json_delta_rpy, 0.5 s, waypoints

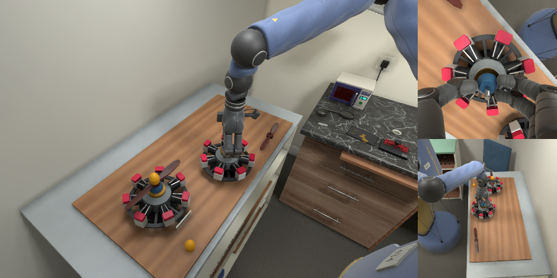R 630 -189 109, 2 0 -100, -81 59 -2, 30, tips 0 -28 159, 15 25 160, -15 24 160. Base. Camera 249 267 672, 54 -51 -66, -66 -75 4

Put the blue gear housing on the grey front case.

{"arm": {"position": {"x": -0.3, "y": 0.3, "z": 2.3}, "rotation": {"roll": 0.1, "pitch": 0.0, "yaw": 0.0}, "grip": 0.21, "thumb": {"thumb_x": 0.0, "thumb_y": -1.6, "thumb_z": 0.1}, "index": {"index_x": 0.0, "index_y": 1.4, "index_z": 0.0}, "middle": {"middle_x": 0.0, "middle_y": 1.5, "middle_z": 0.0}}}
